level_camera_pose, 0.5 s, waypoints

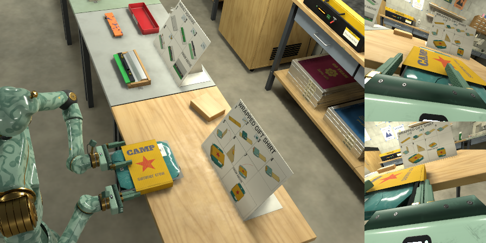R -50 1388 908, 93 0 36, 36 1 -93, 0. L -115 1363 1097, 94 -1 35, 35 -9 -93, 110. Base. Camera 1409, 7 72 69, 100 -10 0
R487847477593500536536501407000 L471841524594499535535491407110 B500500500

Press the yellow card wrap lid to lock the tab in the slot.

R488847477593500536536501407008 L471839525
